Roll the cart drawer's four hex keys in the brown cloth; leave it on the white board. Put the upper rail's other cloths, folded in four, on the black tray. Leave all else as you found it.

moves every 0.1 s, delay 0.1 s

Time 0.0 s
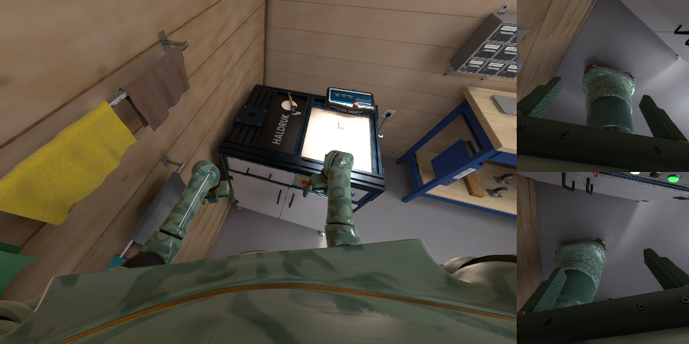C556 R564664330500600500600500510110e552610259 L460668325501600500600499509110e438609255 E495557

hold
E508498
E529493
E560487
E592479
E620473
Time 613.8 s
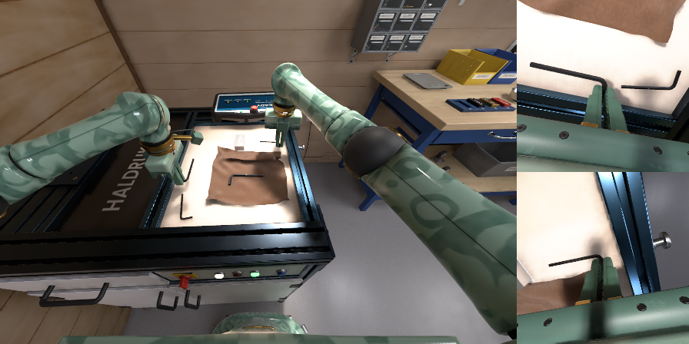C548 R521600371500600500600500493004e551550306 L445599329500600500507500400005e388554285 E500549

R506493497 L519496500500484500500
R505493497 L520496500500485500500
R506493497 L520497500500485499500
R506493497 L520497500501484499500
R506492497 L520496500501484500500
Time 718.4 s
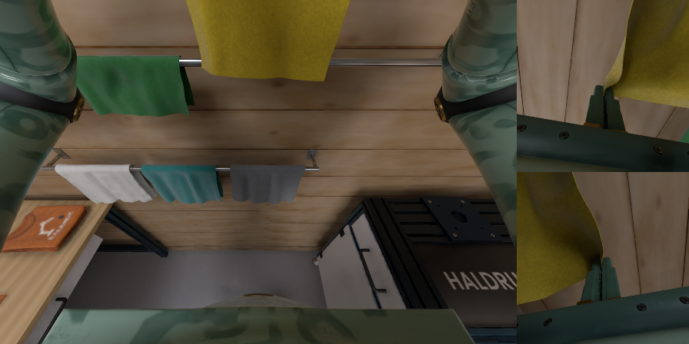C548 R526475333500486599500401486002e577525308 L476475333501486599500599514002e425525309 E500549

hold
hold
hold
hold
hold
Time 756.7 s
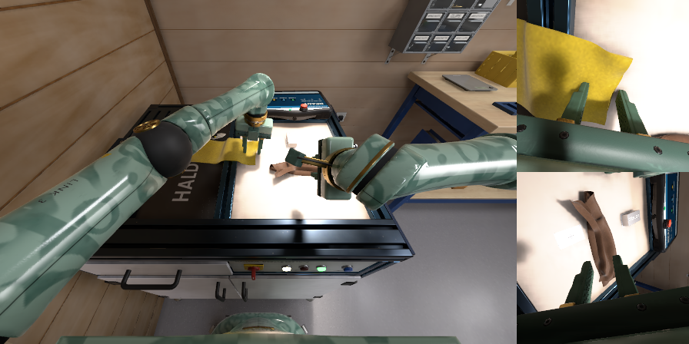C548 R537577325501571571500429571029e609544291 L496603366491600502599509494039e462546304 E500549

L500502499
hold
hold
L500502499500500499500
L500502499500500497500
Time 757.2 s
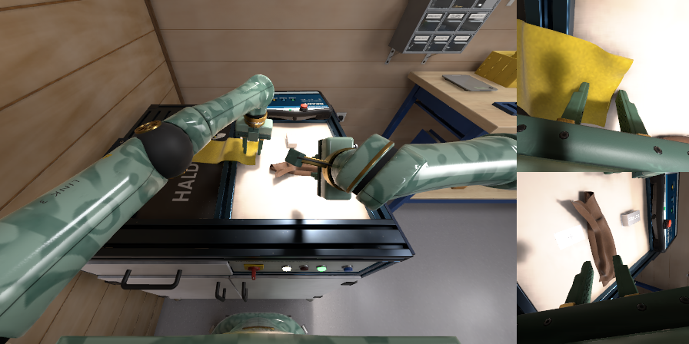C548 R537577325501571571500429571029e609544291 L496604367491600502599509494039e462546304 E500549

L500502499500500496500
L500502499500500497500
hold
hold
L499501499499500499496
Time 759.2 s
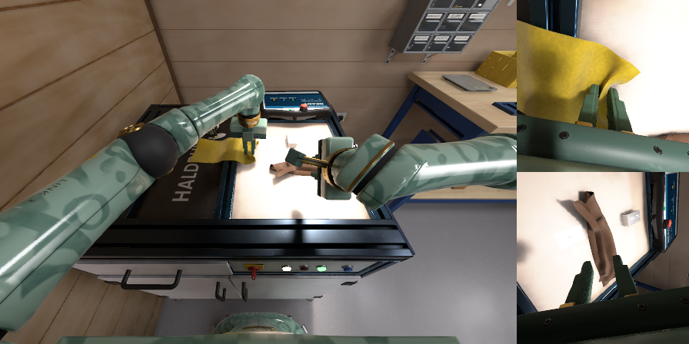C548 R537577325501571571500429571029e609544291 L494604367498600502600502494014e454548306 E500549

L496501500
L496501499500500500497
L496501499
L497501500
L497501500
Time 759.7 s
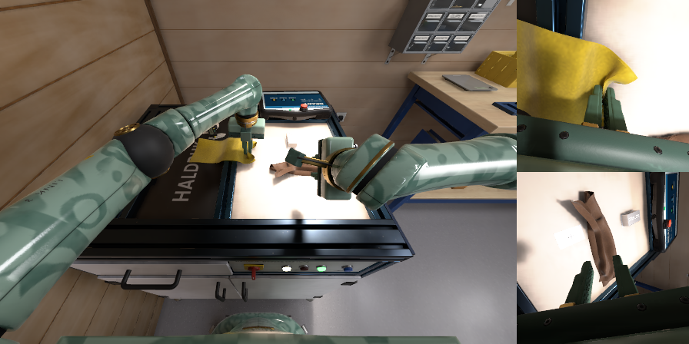C548 R537577325501571571500429571029e609544291 L492604367498600502600502494005e452549306 E500549

L497501500
L497501500
hold
hold
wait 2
L499497499
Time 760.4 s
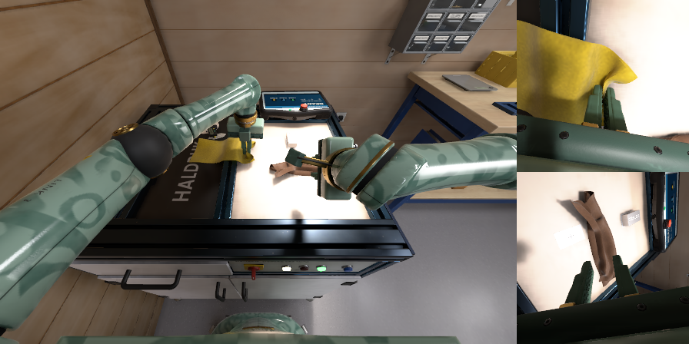C548 R537577325501571571500429571029e608544291 L491604367498600502600502494005e451549306 E500549

L498492499500500499500
L499489500500500498495
L499489500500500498500
L500490499500500498500
L499491499500500498500
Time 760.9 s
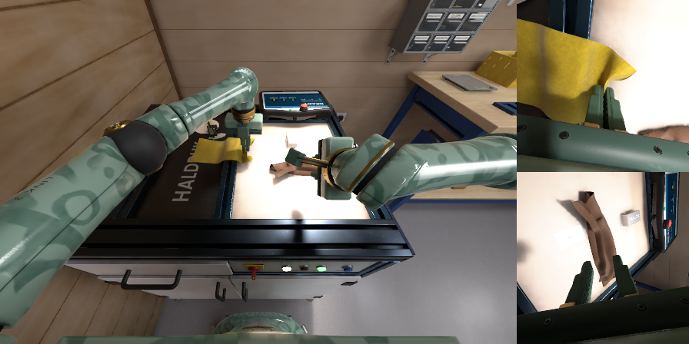C548 R537577325501571571500429571029e609544291 L491600367500600502600500494003e449547307 E500549

L499494500
hold
L501499499
hold
hold
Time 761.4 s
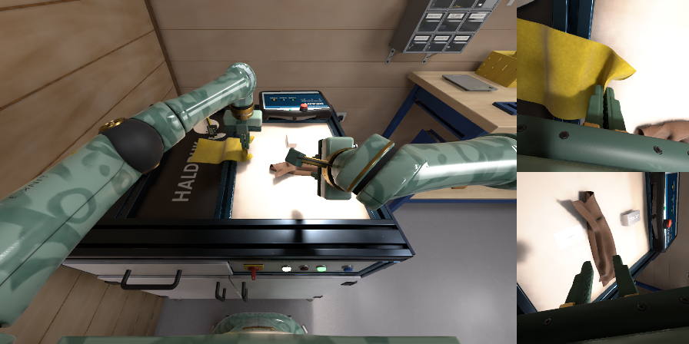C548 R537577325501571571500429571029e608544291 L491598367502600502600498494003e448547307 E500549

L495494500500500498500
L492488500500500496500e485494502
L490486500500500496500
L490486500500500496500
L491487500499500496500
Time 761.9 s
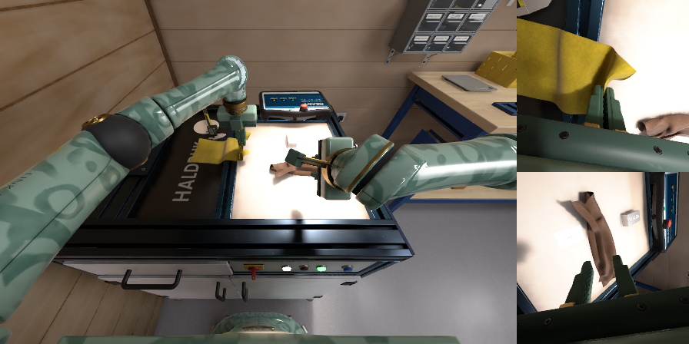C548 R537578325501571571500429571029e609544291 L488594367507600502600494494003e442545307 E500549

L490487500499500496500
L488490499500500496500
L487492500500500495500
L486493500499501495500
L486493500499501495500
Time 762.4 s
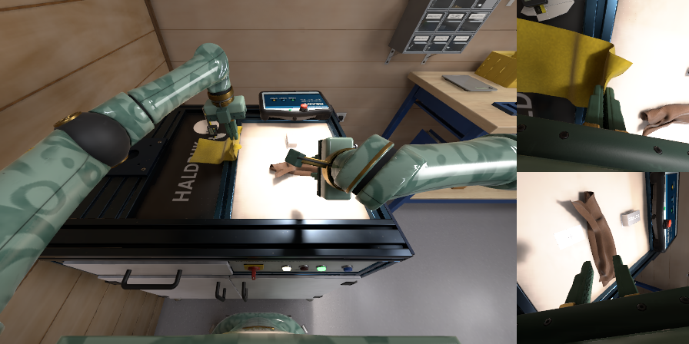C548 R537578325501571571500429571029e609544291 L481588367515599501599485494003e434544307 E500549

L486494500500501495500
L486494500500500495500
L486493500499500495500
L486493500499501495500
L485497500499501494500
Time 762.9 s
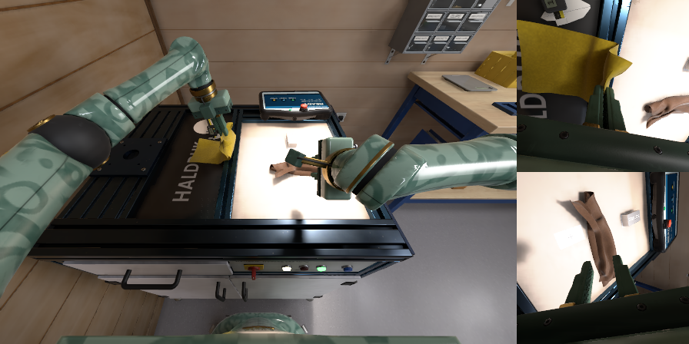C548 R537578325501571571500429571029e609544291 L474585368523597500597477493003e425544306 E500549

L483501500500501493500
L483503500500501493500
L483503500499501493500
L483502500499501493500
L484503500499501493500
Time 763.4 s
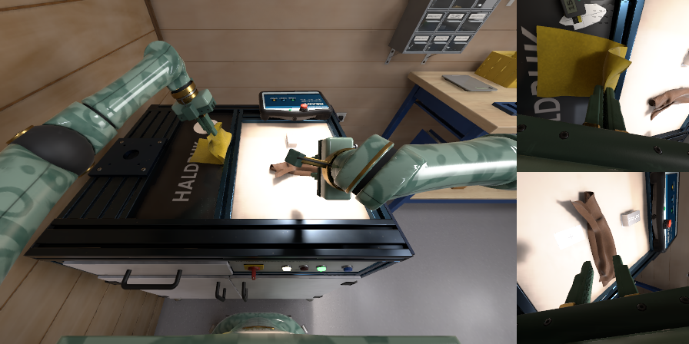C548 R537578325501571571500429571029e609544291 L464585368537593498593463491003e417547304 E500549

L485506500500500494500
L488509500500500494500
L489510500499501494500
L489510500499501494500
L489510500500501494500
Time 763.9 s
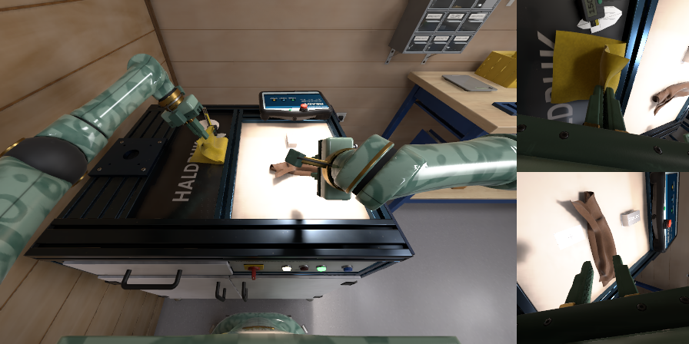C548 R537578325501571571500429571029e609544291 L457590369547588496588453490003e412551301 E500549

L489509500500501494500
L491509500500500496500
L494509500500500497500
L496509500500500498500
L496509500499500498500
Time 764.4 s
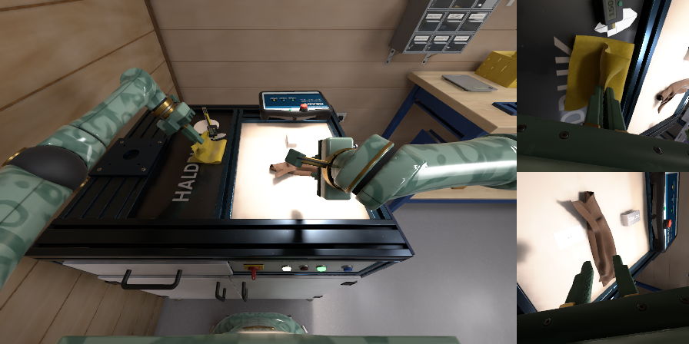C548 R537578325501571571500429571029e609544291 L452595369555584496583445490003e411555300 E500549

L496508500500500498500
L496507500500500498500
L497504499
L499501499500500499500
hold
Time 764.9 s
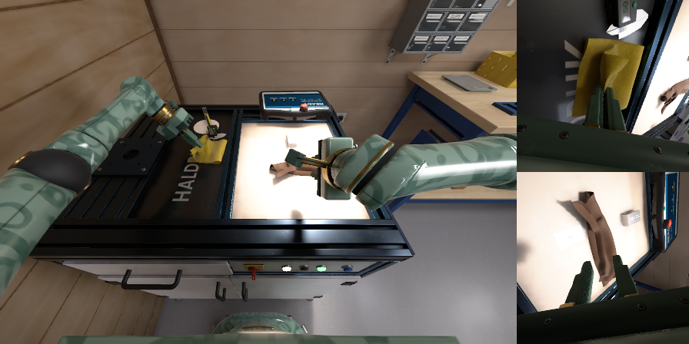C548 R537578325501571571500429571029e609544291 L450599369557582495581443490003e412557300 E500549

hold
L500503500500500501500
L500507500500500503500
L499508499500500504500
L499507499501500504510
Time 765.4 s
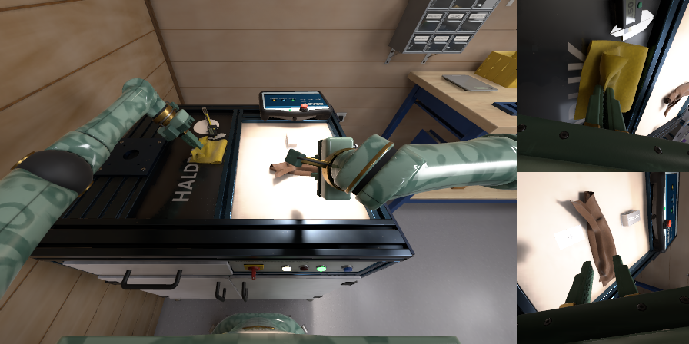C548 R537578325501571571500429571029e609544291 L450601369555583495583445490003e412557300 E500549

L498504500501500506504
L497502500501500509500
L497500500501500510505
L497499499501500510509
L497498500501500511500
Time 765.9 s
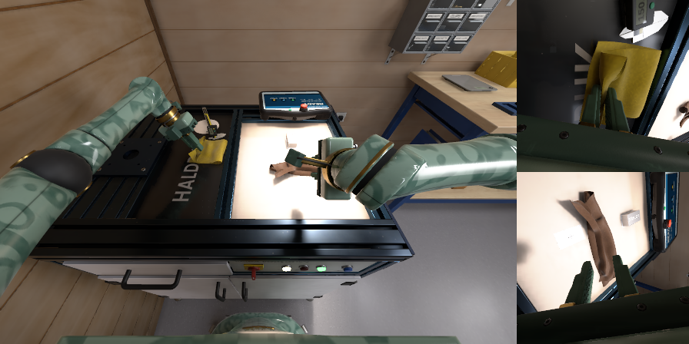C548 R537578325501571571500429571029e609544291 L449603369542591496590458489014e412557300 E500549

L496498500502500511509
L496499500502500511500
L495499500501499511509
L495499500501500511500
L496499500501500510500
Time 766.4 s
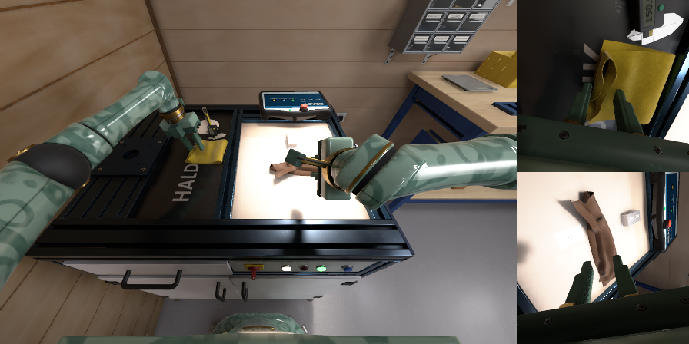C548 R537578325501571571500429571029e609544291 L446603370522598499597478489031e412554301 E500549

L498499500501500507500
hold
L500499499500500500500
hold
L499500500500500501500
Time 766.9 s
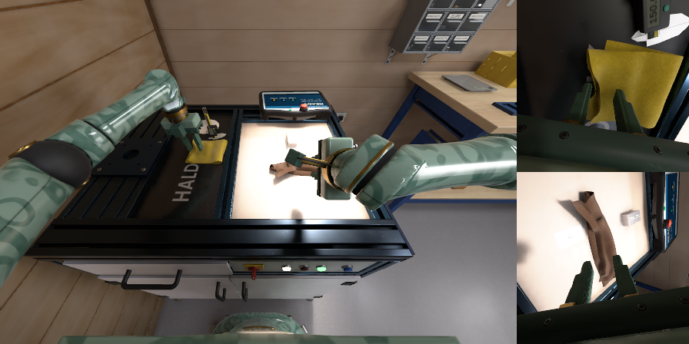C548 R537578325501571571500429571029e609544291 L446602369514599500598486489031e413553301 E500549

L496502500501500508500
L493503500501500513500
L491502501501500510500
L490501501
L490501500
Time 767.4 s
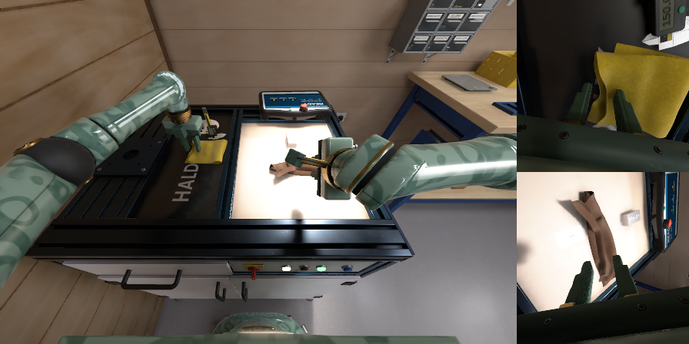C548 R537578325501571571500429571029e608544291 L442604370500600502599500489031e415552302 E500549

L490500500
L491500500
L492499500500500500497
L493493499500500499500
L495486498500500498500
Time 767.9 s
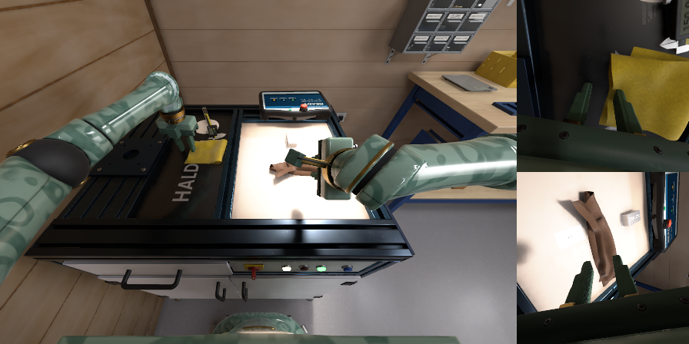C548 R537578325501571571500429571029e609544291 L437604370500600502599500489028e413552301 E500549

L496483497500500498500
L497483496500501498500
L501486493501506502500
L505489489502511506500
L508490487503514507500
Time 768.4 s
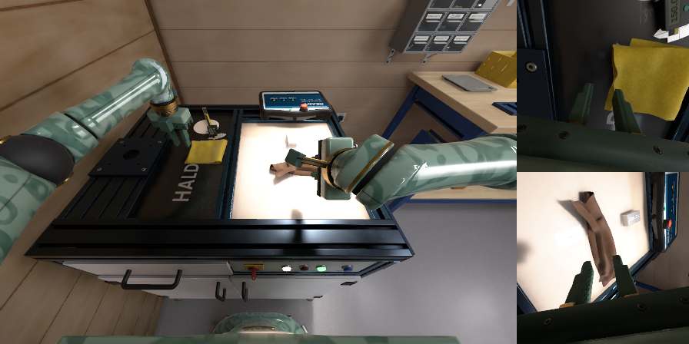C548 R537578325501571571500429571029e609544291 L437596368500600503598500482028e409549300 E500549

L507490488503515508500
L507490488503514508500
L508490488503514508500
L508490488502515508500
L508490488502514507500
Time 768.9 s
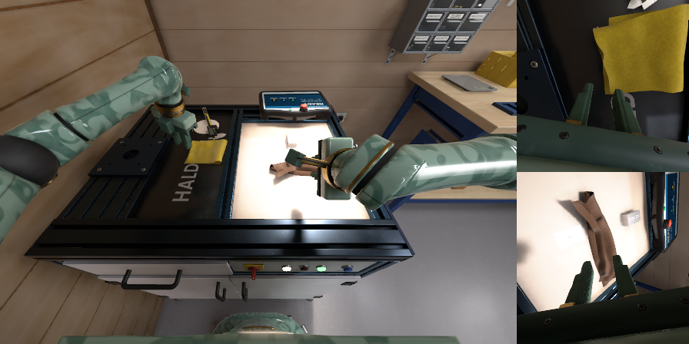C548 R537578325501571571500429571029e609544291 L441590361487598512588517457028e404548298 E500549

L508490488503514507500
L508490489503514508500
L509490489503514508500
L508491489503514507500
L505494493501508504500
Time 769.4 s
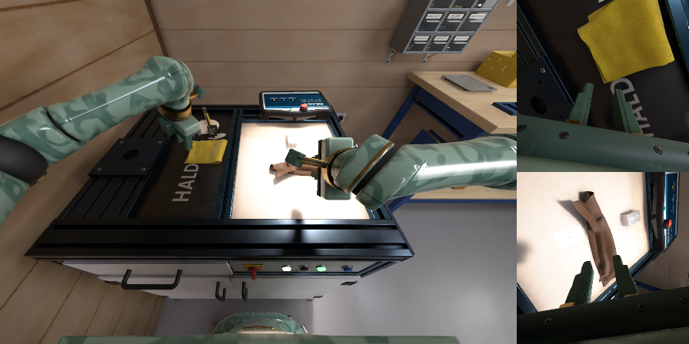C548 R537578325501571571500429571029e609544291 L445586356478595521572531438028e402546297 E500549

hold
L500500500500500500500
L500500499
hold
L500499499
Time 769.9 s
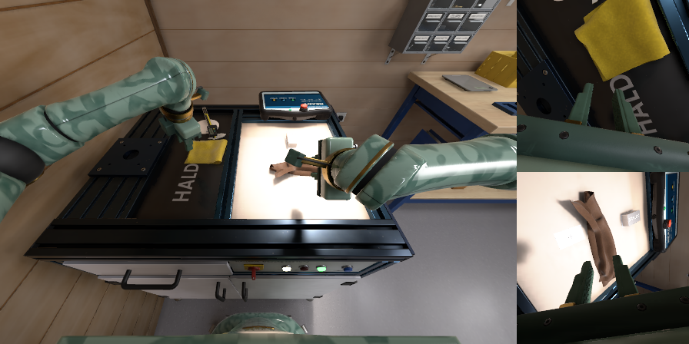C548 R537578325501571571500429571029e609544291 L446584354476594525566534433028e402545297 E500549

R500496500 L500496500e500490500
R500491499e501490497 L500491500e500481499
R500485498e501483495 L500484499e501477497
R500481498e501478494 L500480498e502474496
R500477499e501475493 L500477499e502471495
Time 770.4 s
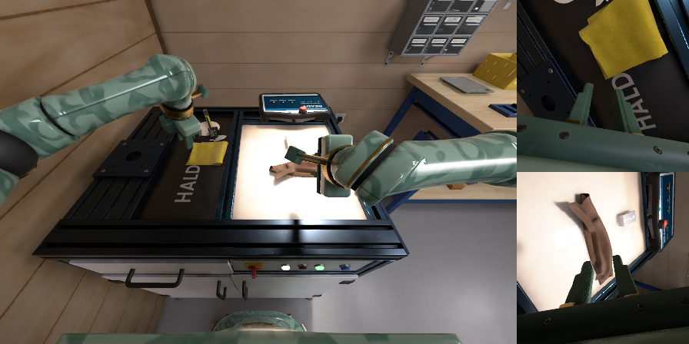C548 R537577326501571571500429571029e609544292 L446583356476594524566534433028e402542298 E500549

R500473500e501472493 L500473499e503469495
R500472500e501473493 L500472499e503470495
R500475499e501475494 L500475499e503473496
R500479499e501479494 L500479500e503477496
R500479500e501478494 L500479500e503477496
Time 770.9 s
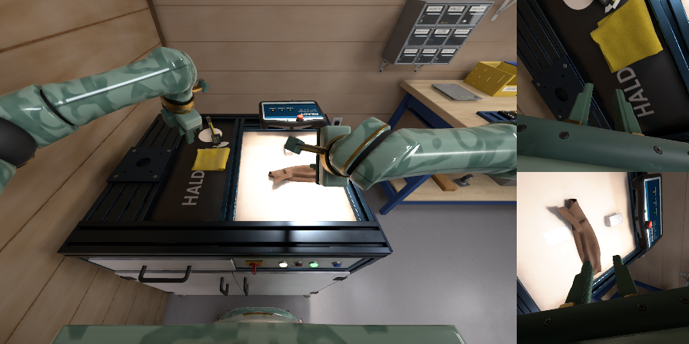C548 R537575331501571571500429571029e609542293 L446582360476594524566534433028e403538300 E500549

R500478500e501477494 L500478499e503476496
R500478499e501478495 L500478499e503476496
R500478499e500479495 L500479500e503477497
R500477500e500478495 L500477500e503477497
R499478500e500478495 L500478500e502477497
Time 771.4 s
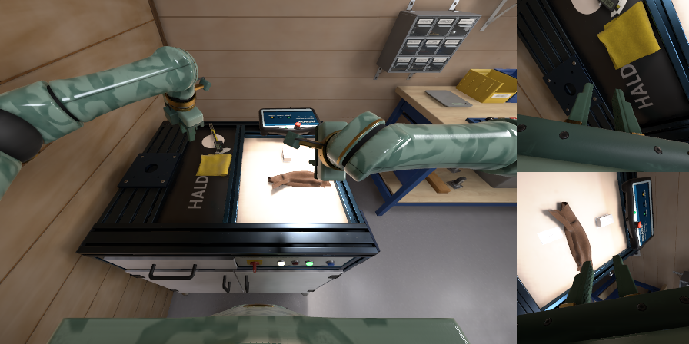C548 R537576335501571571500429571029e609542294 L446582364476594524566534433028e405538302 E500549

R500478499e500478496 L500478499e502477497
R500479499e501479496 L500479499e502478497
R500480500e501480496 L500480500e502478498
R500480500e500480496 L500480500e502479498
R500479500e500479496 L500480499e502479498
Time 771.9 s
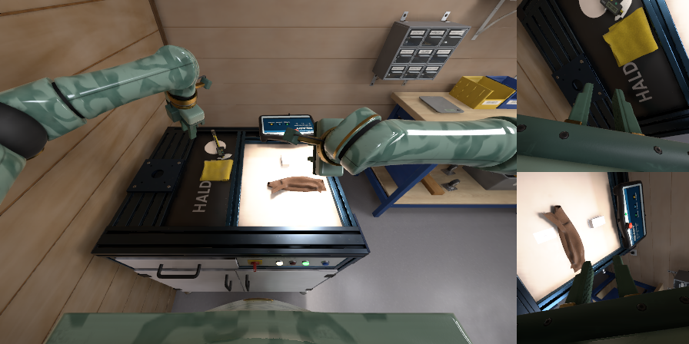C548 R537576338501571571500429571029e609542294 L446583367476594524566534433028e406537303 E500549

R500480499e500480497 L500480499e502478498
R500484499e500483497 L500483500e502481498
R500489500e500487497 L501488500e502486499
R500494500 L500494500e500492499
hold
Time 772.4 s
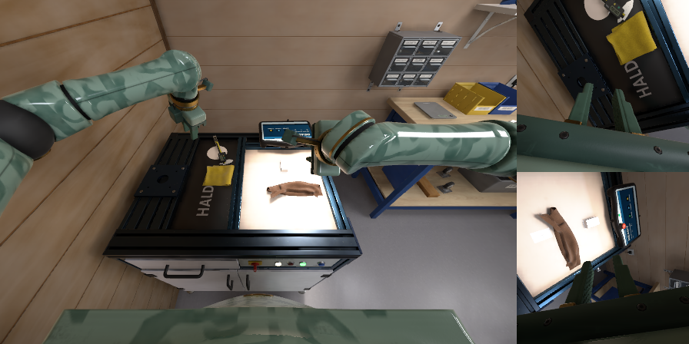C548 R537579340501571571500429571029e609543295 L446585369476594524566534433028e408537304 E500549

L500499500
hold
hold
hold
R497499502501499500500 L504498494504506502500
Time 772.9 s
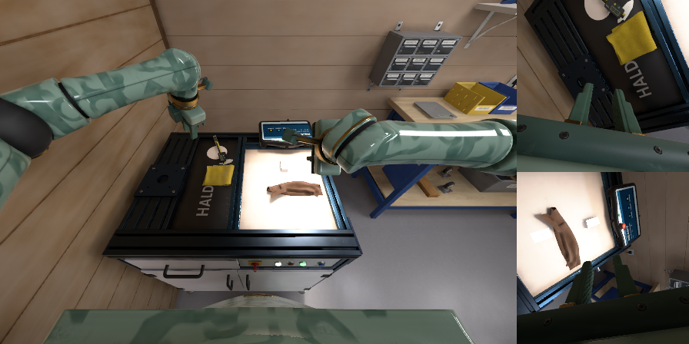C548 R537578339501571571500429571029e609542295 L446584369476594524566534433028e408536304 E500549

R494500505503499500500 L508497489509512504500
R493500505504500500500 L509497487511514505500
R493500504504500500500 L509497487511515505500
R494501505503500500500 L510497488510515504500
R494501506503500500500 L510496488510514504500
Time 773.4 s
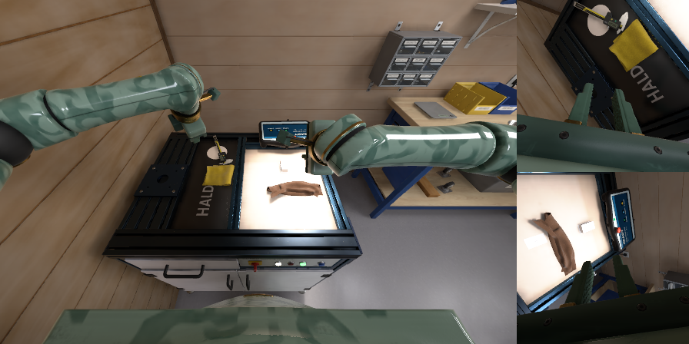C548 R534578342500567574500426567029e606543296 L450583364477587543549549428028e401537301 E500549

R494500506503500500500 L511496487510514504500
R494500505503500500500 L510497487510514504500
R494500504504500501500 L510496487511514505500
R493500505504500501500 L511496487511514505500
R493501505503500500500 L511496487510514504500
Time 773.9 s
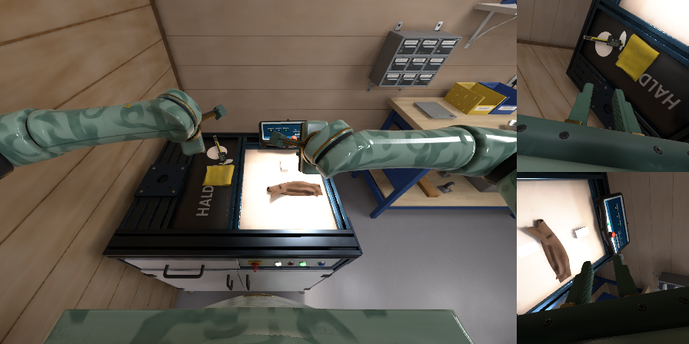C548 R531579345500563578500422563029e603545298 L456581357485574565524567430028e395541297 E500549

R494501505503500500500 L511496487510514504500
R494500505504500500500 L511497486511514504500
R494500505505500500500 L512497487511513504500
R498499503510500500500 L511497492514508503500
R501498500515500500500 L511497496517503501500
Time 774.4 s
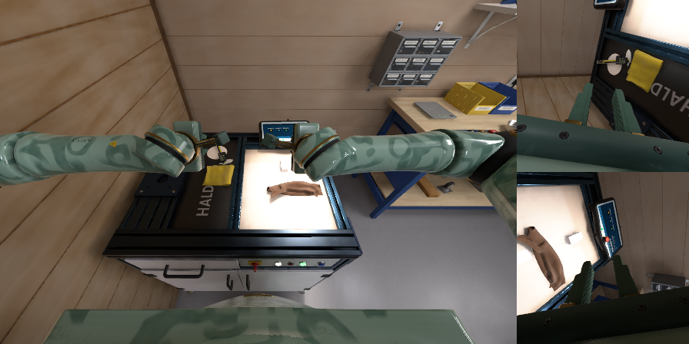C548 R527579349500555583500417555029e600548300 L462579349500556583500583444028e391545293 E500549

R503498498517500500500 L512498498518500500500
R503498498518500500503 L512498498518500500503
R503497498519500500500e500512496 L512497498518500500500
R502497497519500500500 L511497497518500500500
R502497497518500500500 L511497497519500500500
